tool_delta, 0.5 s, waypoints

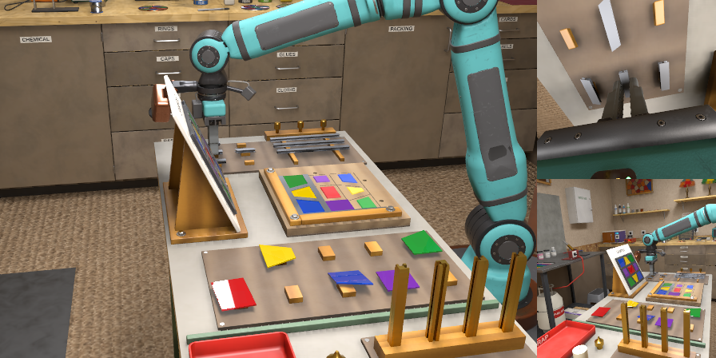R -121 558 1415, 0 100 0, 19 0 -98, 11. Camera 571, 1 41 91, 100 -1 0

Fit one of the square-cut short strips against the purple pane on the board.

R529512478500500500497
